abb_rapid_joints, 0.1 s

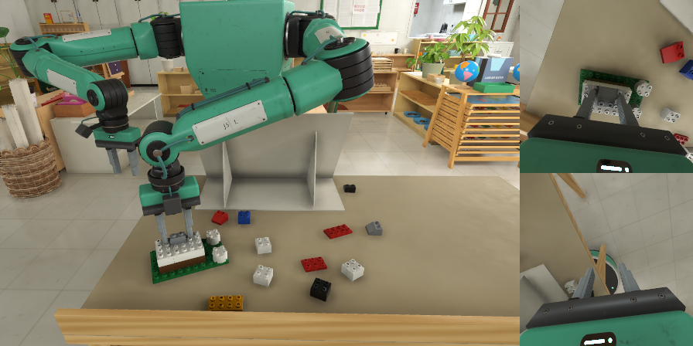R joints 81 54 -99 124 -104 80 70, 451 -220 848, 0 0 -100, 4 -100 0, 46. L joints 85 16 -106 81 88 -72 -78, 623 24 805, 0 0 -100, -59 81 0, 41. Torso joints 610. Base. Camera 1081 337 1211, -86 -23 -45, -25 97 -1
T_ROB_R: MoveAbsJ [80.9,53.5,-98.7,124.5,-103.6,80.1,70.4], vmax, fine, tool0;
T_ROB_R: g_MoveTo 46.4;
T_ROB_L: MoveAbsJ [84.8,15.6,-105.8,80.5,87.8,-72.1,-78.1], vmax, fine, tool0;
T_ROB_L: g_MoveTo 41.4;
Set_torso [609.8];
Set_base [0.0,0.0,0.0];

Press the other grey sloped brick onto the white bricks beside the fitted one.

T_ROB_R: MoveAbsJ [80.8,53.5,-98.7,124.5,-103.8,80.0,70.4], vmax, fine, tool0;
T_ROB_L: MoveAbsJ [86.6,16.4,-105.2,82.0,89.0,-73.5,-76.4], vmax, fine, tool0;
Set_base [-0.1,0.0,0.0];
